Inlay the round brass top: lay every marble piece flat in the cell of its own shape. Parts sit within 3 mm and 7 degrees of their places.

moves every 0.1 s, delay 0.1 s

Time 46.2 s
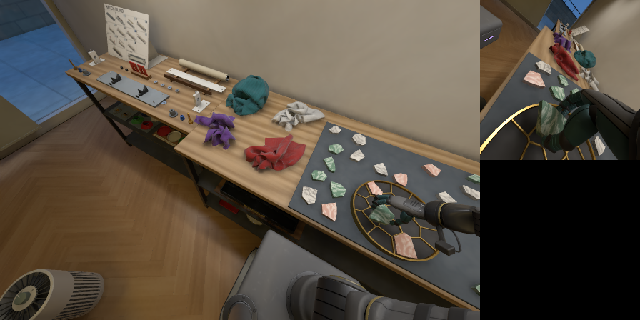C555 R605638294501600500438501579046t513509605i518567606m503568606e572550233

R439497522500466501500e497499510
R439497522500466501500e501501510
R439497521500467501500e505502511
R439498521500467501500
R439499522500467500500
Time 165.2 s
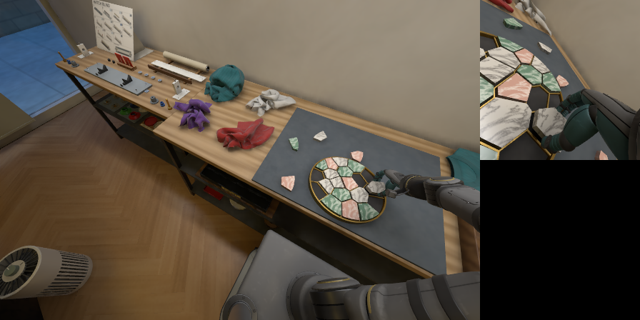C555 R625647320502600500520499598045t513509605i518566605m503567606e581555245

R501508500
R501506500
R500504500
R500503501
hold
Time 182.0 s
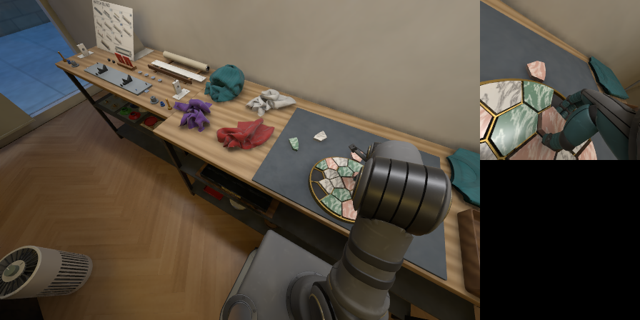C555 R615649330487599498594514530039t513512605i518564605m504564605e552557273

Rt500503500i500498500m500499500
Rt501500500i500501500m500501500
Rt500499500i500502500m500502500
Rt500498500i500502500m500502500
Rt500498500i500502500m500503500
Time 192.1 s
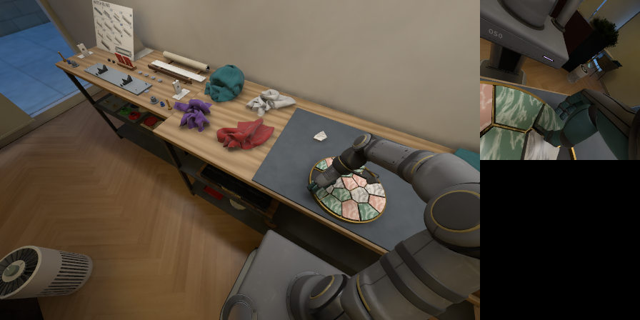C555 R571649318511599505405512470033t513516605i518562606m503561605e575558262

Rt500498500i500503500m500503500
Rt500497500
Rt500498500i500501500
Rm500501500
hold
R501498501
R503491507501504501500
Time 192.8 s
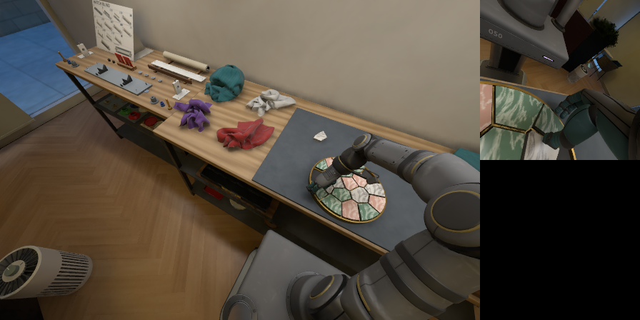C555 R571649318511599505405512470038t513514605i518564606m503564605e575558262

R505483516501509501500t500498499i500502499m500502500
R511480532502519502500t500493499i500507499m500508500
R516483547502528503500t500492500i500508500
R519488557502534505500t500494500
R520492560502537505500
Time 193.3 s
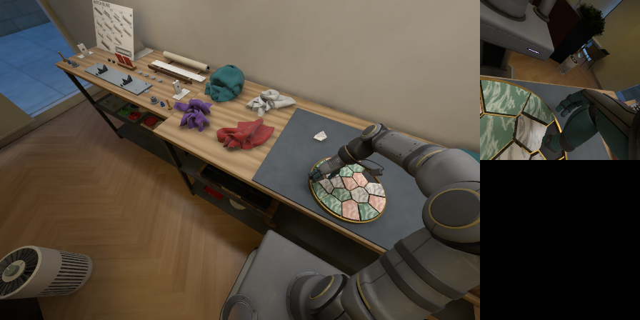C555 R576642331510599504401510496050t513508604i518571605m503571605e578561266

R520495561502537504500
R521498561502538504500
R520500562502537504500
R520501562501538504500
R520503562501537503500
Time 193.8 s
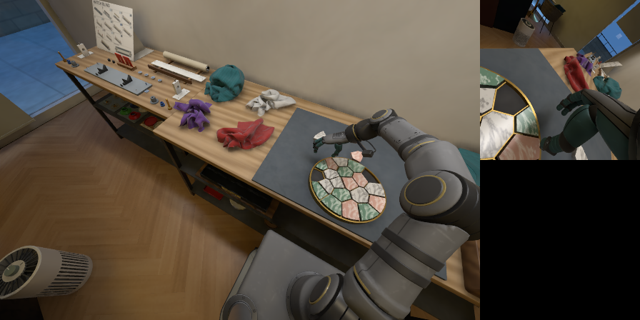C555 R584640359504600501415503553053t513507604i518572606m503572605e581573278

R520506560501537503500
R519509555501533502500
R516512547500529502500
R511515534500521501500
R506517521501513500500
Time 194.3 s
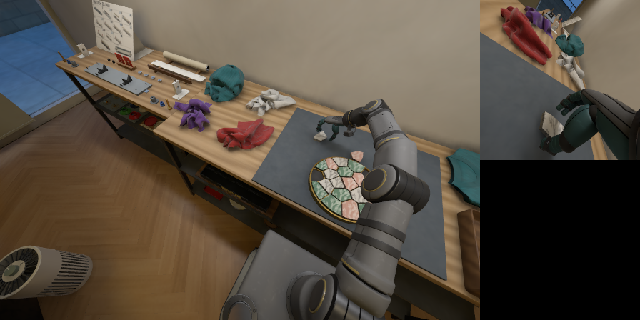C555 R592644384500600499453500588053t513506604i518572606m503572605e577593291

R504515510501506500500
R502512504
R502507501500501500500
hold
hold
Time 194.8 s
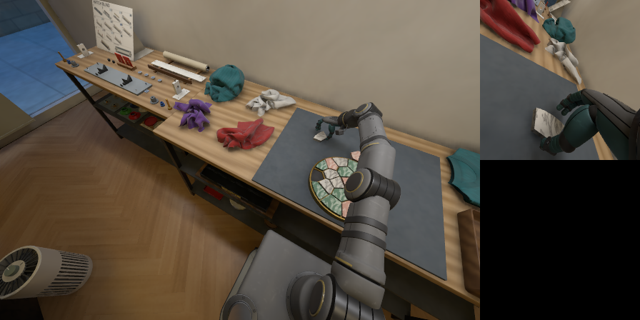C555 R594650388500600500460500592053t513506604i518572606m503572605e577599293

hold
R500504500
R500508500
R500509500
R501507500t500504500i500498500m500497500
Rt500509500i500492500m500492500
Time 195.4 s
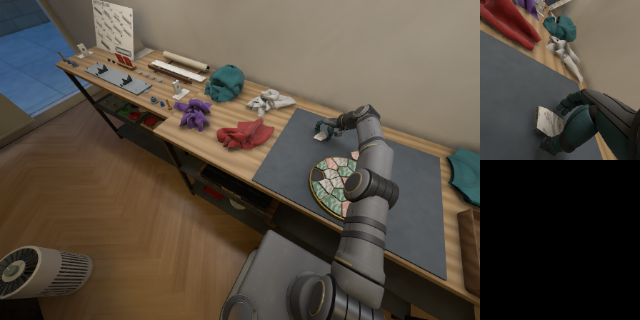C555 R594652388500600500461500592053t513507604i518572606m503572605e577600293

Rt500513500i500489500m500488500
Rt500511500i500488500m500489500
Rt500502500i499500500m500501500
Rt500505499i499500499m500500499
Rt500510498i499498499m500499499
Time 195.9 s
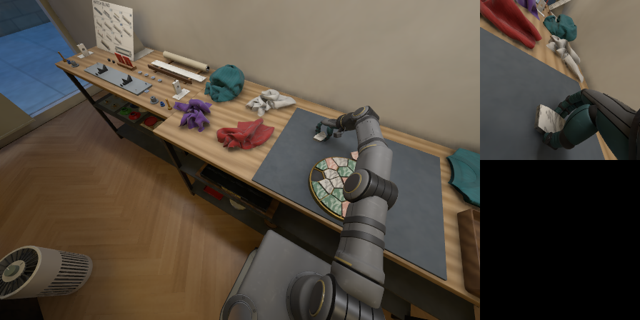C555 R594653388500600500461500592038t513514605i518564606m503565606e577600294

Ri500496499
R500498500t500510498i500493499m500494499
R500491500m500493499
R501483498500502500500
R505478491500509499500
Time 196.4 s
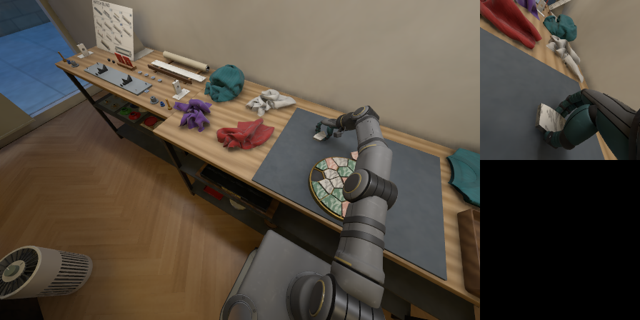C555 R594652388500600500461500592036t513516604i517564605m503565605e577599293

R510477483500516500500
R515479473500525500500
R519482465500532500500
R523486459500537500500
R524489457500539500500
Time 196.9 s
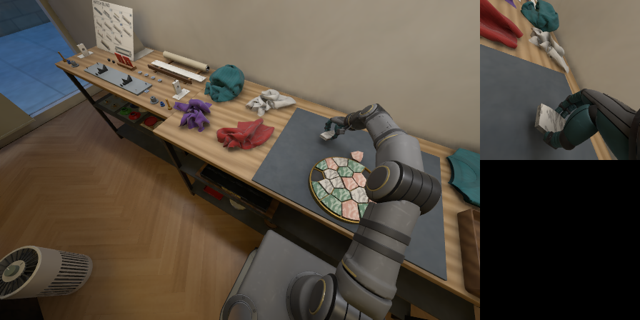C555 R601642376500600500501500600036t513516604i517563605m503565605e574572281

R524492457500540500500
R524494458499540500500
R524495458499540500500
R525496458499540500500
R524498458499540500500e462496503
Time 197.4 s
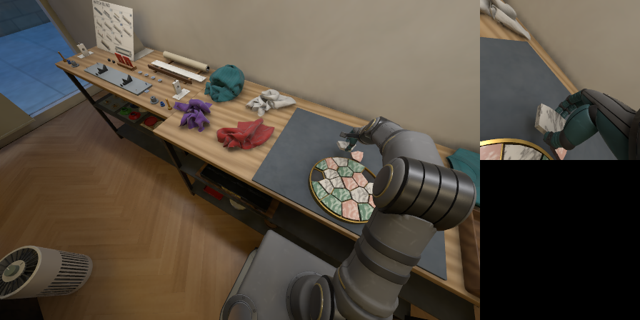C555 R611639359500600501556500583036t513516604i517563605m503564605e559559275

R524499458499540500500e464502507
R524500460499539500500e468506511
R523502461499537499500
R520505466499533499500
R517509471499528499500
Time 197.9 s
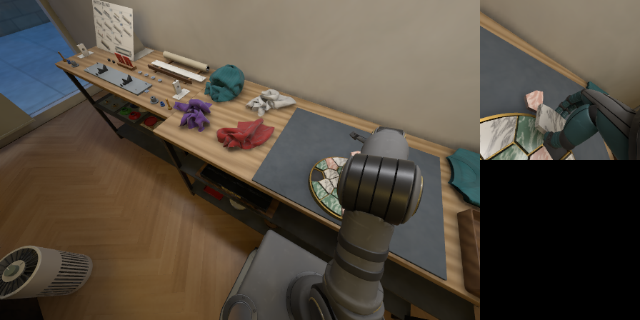C555 R622639340500600501594500535036t513516604i517563605m503564605e546561279

R512512480498520500500
R507513488499511500500
R503512495499505500500t499511499m501495499
R501511498
R500507500
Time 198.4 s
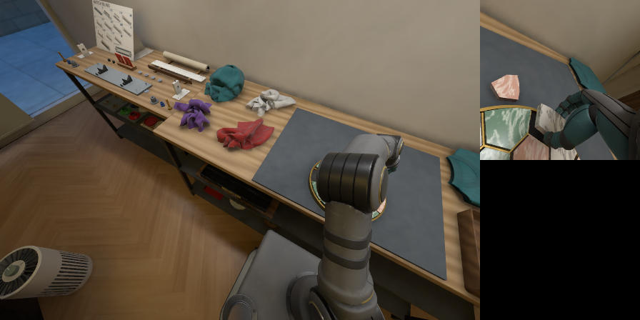C555 R626645333500600500599500511036t512515605i517563605m503565605e544566283

hold
R501501500
R501500500
hold
hold
R501499499500499502500
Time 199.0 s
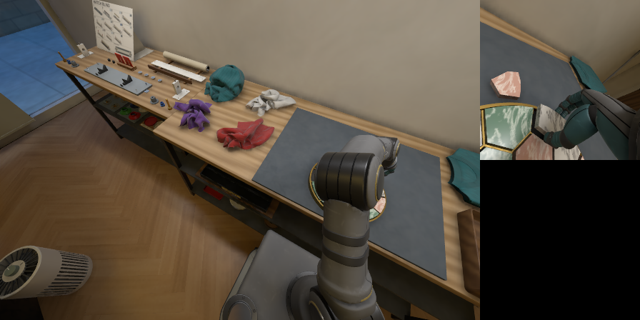C555 R626646333500600500599500512036t512515605i518563605m504565605e544566284

R503500499499497505500
R504500499499496508500
R504500499499496508500
R503501500499497506500
R501504500
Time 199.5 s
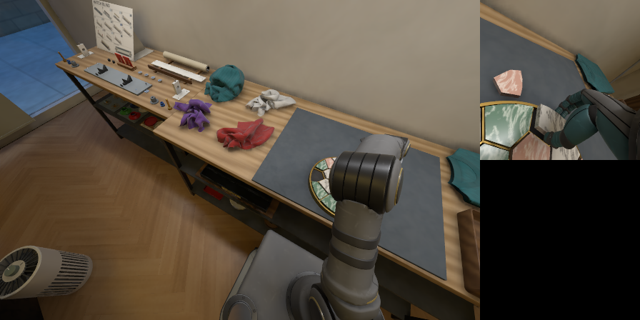C555 R627646332490600498598510516036t512515605i518563605m504565605e550565282

R501505500
R500505500
R501504499
hold
R501501500
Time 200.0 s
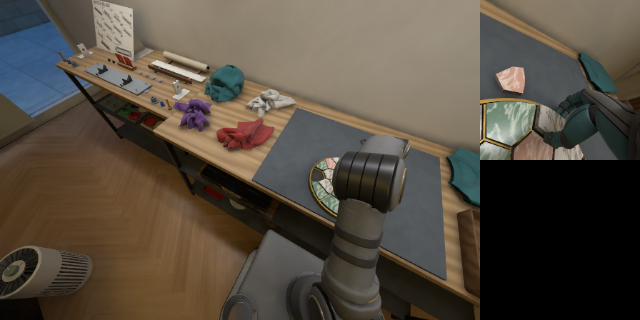C555 R627649333490599498598511517036t512515605i518563605m504564605e551565283

R501501500
Rt501512498i500496500
hold
hold
R502499500
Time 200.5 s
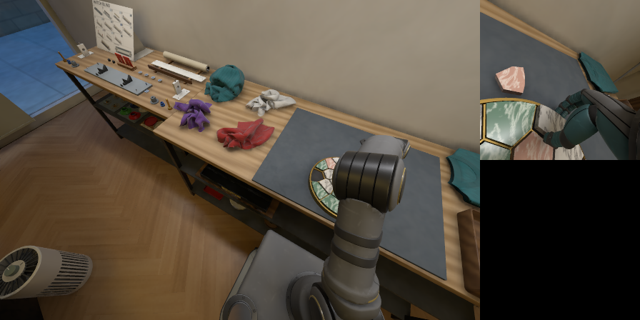C555 R627649333490599498598510517036t512515605i518563605m504564605e551565283

R501497500501500500500
R501497499502500500500
R500498499504501501500
R499500499
R500501499
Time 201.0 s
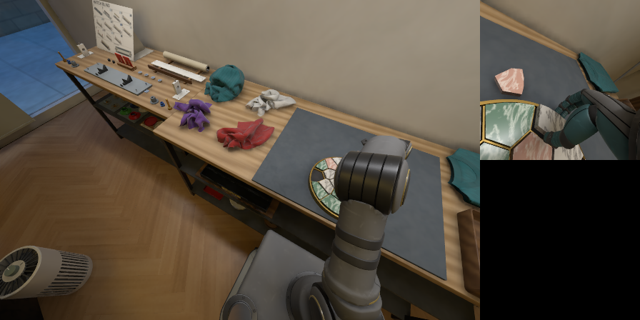C555 R627648332489599502598511516036t512515605i518563606m504565605e551564281

R500502500
R501502500
hold
hold
hold
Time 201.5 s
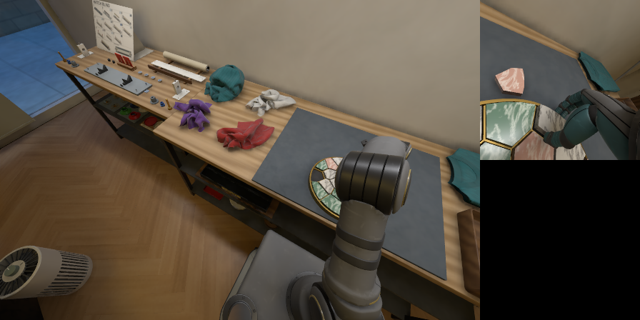C555 R627649332489599502598511516036t512515605i518563606m504565605e551564282

R501500500t500506499i500498499m500497499
Rt499500500i500499500m500499500
Rt500499500i500501500m500501500
Rt500499500i500502500m500502500
Rt500498500i500503500m500503500
Rt500497500i500504500
Ri500502500m500501500
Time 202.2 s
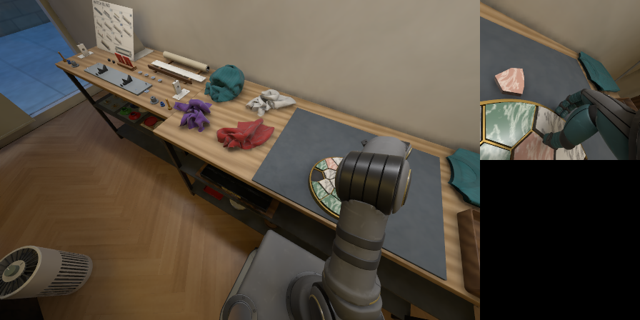C555 R627649332489599502598511516043t512512605i518567605m503567605e551564282

hold
R500495502500501500500t501500500
R500486505500503499500
R499481517499508498500t501495500i500505500m500505500
R499481533498516497500t500492500i500508500m500508500
R498487547497522495500i500508500
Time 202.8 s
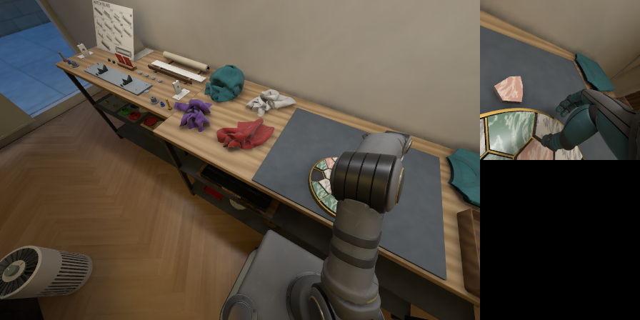C555 R627643338491600502599509506050t513508605i518571606m503571605e549568285

R497495554497525494500
R497503550498523494500
R497510542499520495500
R498514530500514497500
R498516517500508498500
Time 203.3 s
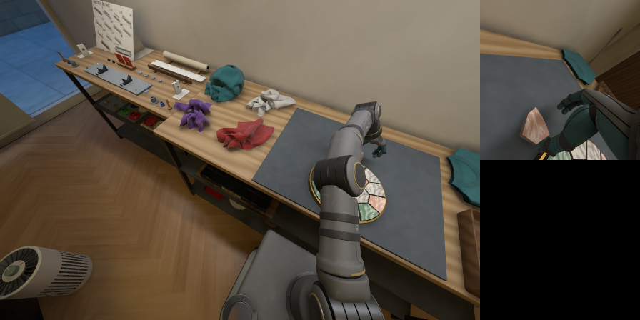C555 R626645359500600500596500472059t513504605i518575606m503575605e557593298

R500514508
R500511503
R500507501
hold
hold
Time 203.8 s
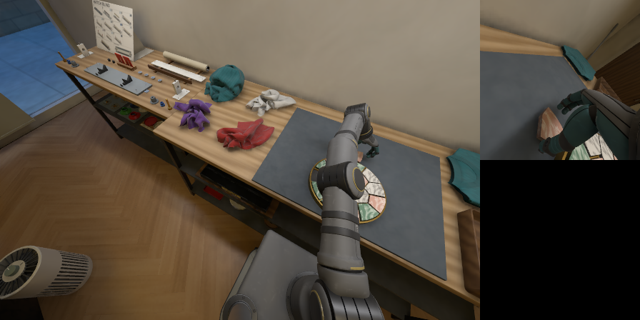C555 R625650361500600500595500469059t513503605i518575605m503575605e560598299

hold
R501504500
R501508499501499500500
R500509499
R500507500t500501500i500498500m500497500
Rt500507500i500492500m500492500
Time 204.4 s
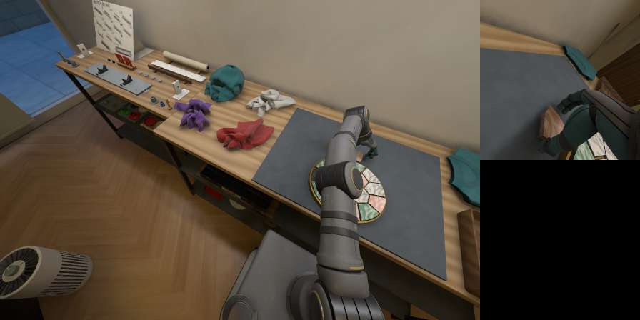C555 R625652361500600501595500470059t513504605i518575605m503575605e559598299

Rt500510500i500489500m500488500
Rt500510500i500489500m500488500
Rt500509500i500495500m500495500
Rt500500499i500499500m500500499
Rt501505499i500497499m500500499
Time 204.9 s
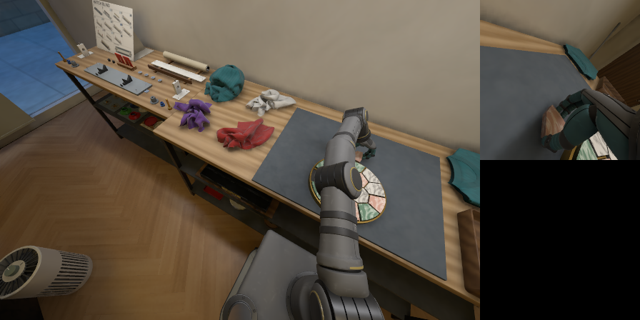C555 R625653361500600501595500470044t513510604i518567605m503565605e559598299

Rt501508499i500494499m500498499
R500498499t501511499i500493499m500497499
R500491499t501512499i499491499m500495499
R500482499500498500500
R497475498500492500500
R493474495500484500500
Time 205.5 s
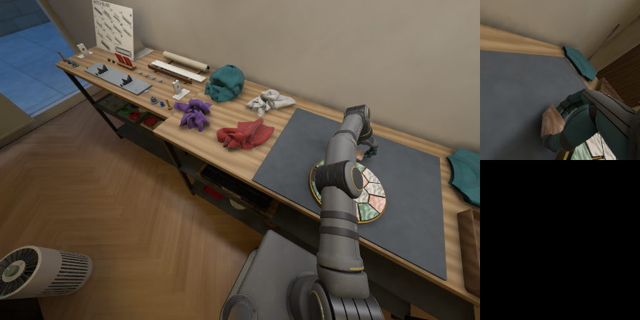C555 R625648361500600501596500474042t513510605i517566605m503564605e557595298

R486477491500473500500
R480483488499463500500
R476489486499457500500
R476492485499455500500
R477494485500455500500
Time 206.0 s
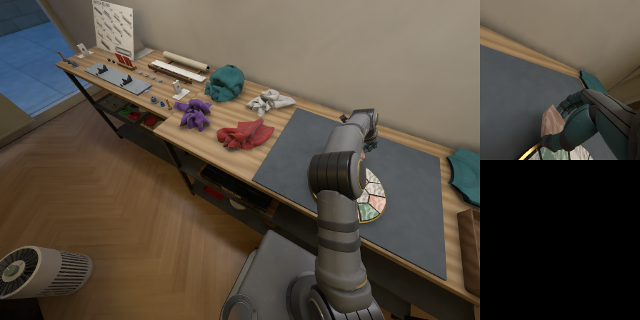C555 R616641356500600500595500530042t513510605i517566605m503564605e545571287

R477495485500455501500
R477496485500454501500
R477496486500454500500
R477495487500454500500
R477495487500455500500
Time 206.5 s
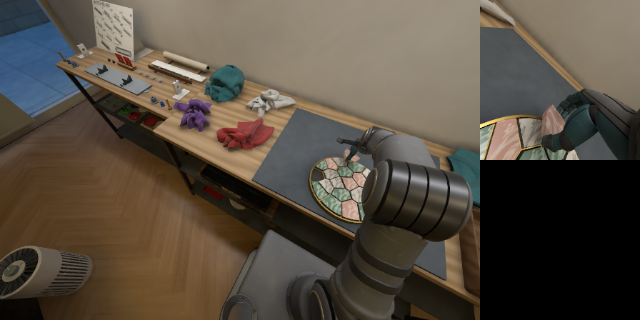C555 R604639349500600500544500590042t513510605i517566605m503564605e558554267

R478495487500455501500t499512499i500492499m500497500e530494472
R478496487500454501500
R477497488501454501500
R477498488501454501500
R477499487500454502500
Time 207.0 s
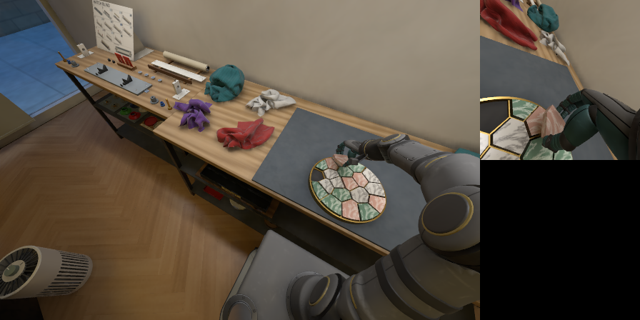C555 R593638343502600500473500596042t511511605i518566605m503564605e569553258

R477501487499454502500
R477502486499455502500
R477503486500455502500t502511499
R478503487500455501500
R479505488500457501500
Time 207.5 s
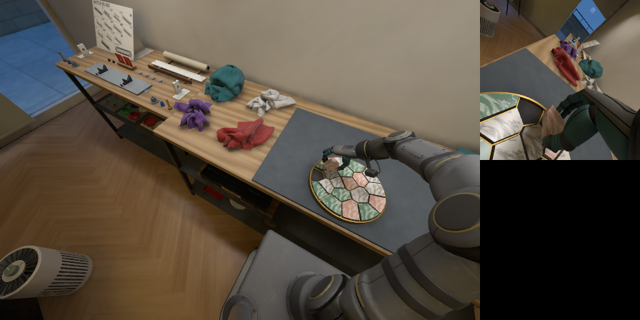C555 R582639338501600501420500560042t512510605i518566605m503564605e575557261

R481507489499462501500
R484509491499469501500
R490510494499479500500
R494512496500487500500
R497512498
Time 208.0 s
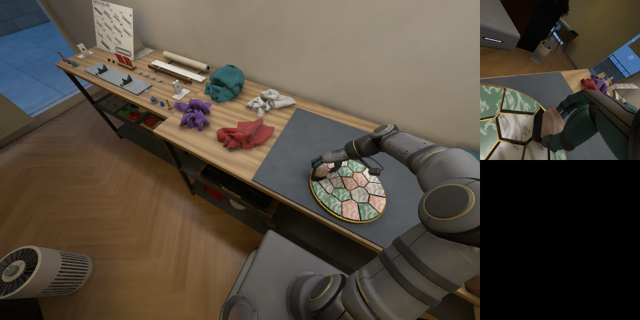C555 R576644334500600500401500517042t512510605i518566605m503564605e578562266

R499510499
R500506500
hold
R501500500500500500500
hold
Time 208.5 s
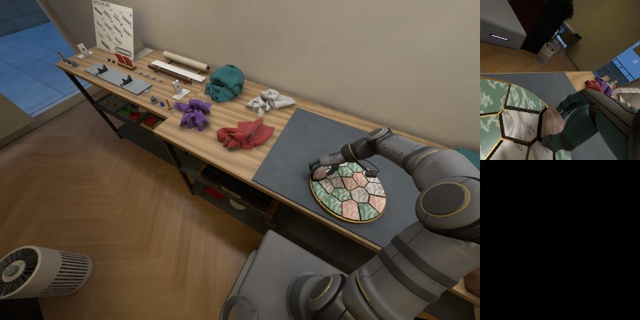C555 R575646334500600500401500516042t512510605i518566605m503564605e579563267

hold
R498499499501500495500
R495500499501499490500
R495502499501499491500
R498505499
R500506500
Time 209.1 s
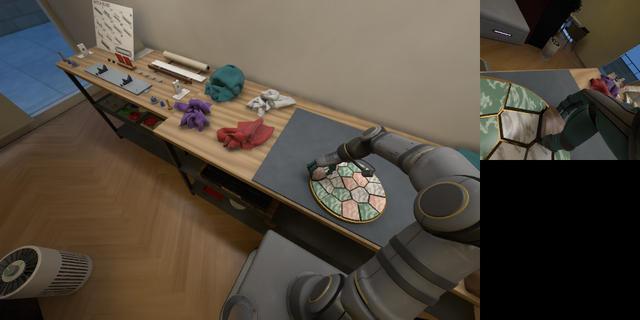C555 R574647334510600501402509515042t512510605i518566605m503564605e576560266

R500505500
R500503500
R500502500
hold
hold
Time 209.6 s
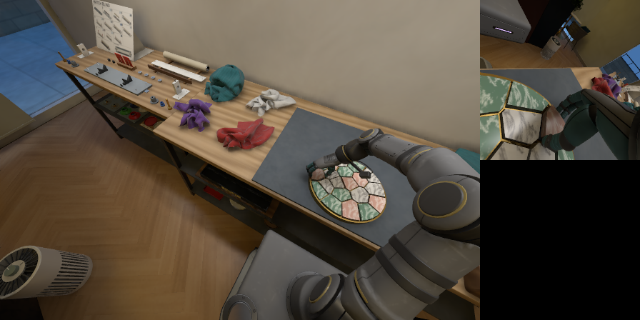C555 R574649334510600501402509515042t512510605i518566605m503564605e576561267

hold
Rt500506500i500496500m500498500
Rt499500500i500500501m500500501
Rt500499500i500501500m500501500
Rt500499500i500502500m500502500
Rt500498500i500502499m500503499
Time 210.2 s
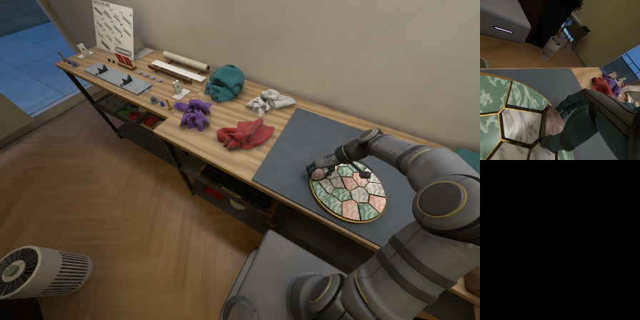C555 R574649334510600501402509515045t512509605i518567606m503565606e576561267

Rt500497500i500503500m500504500
R501500499500500499500t500499500m500505500
hold
R500498500t501501500
R500495500
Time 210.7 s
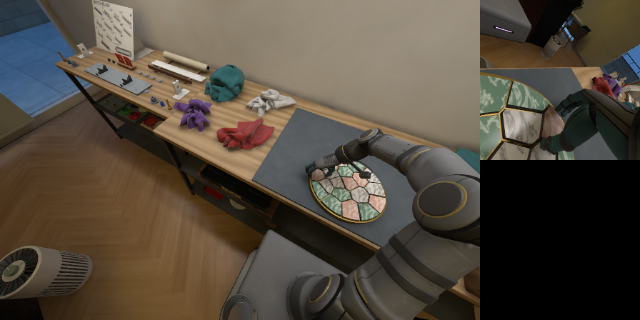C555 R574649333510599501402510515051t512507605i518570606m503570606e576561267

R500494500
R501495500t500501500
R501497500
R501498500
hold
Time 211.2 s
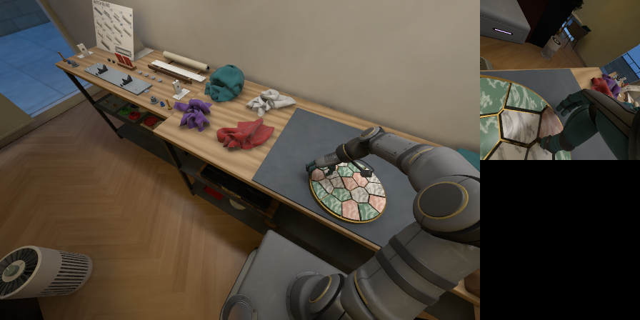C555 R574647334510599501402510515050t513508605i518570606m503571606e576560266

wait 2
R500498500
R500497500500500501500t500502500i500498500m500497500
R502498501499500506500t500508500i500492500m500491500
R504501502499500511500t500511500i500489500m500487500
Rt500511500i500488500m500487500
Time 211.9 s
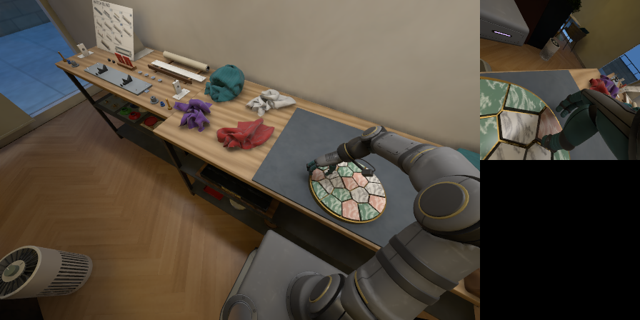C555 R575647334502600500401502515033t513516605i518562606m503561606e578562267

R503501501500500505500t500511500i500488500m500494500
Rt500506500i500493500m500494500
Rt500504499i500495499m500496499
Rt500501499i500497499m500498499
Rt500505499i500495499m500498499
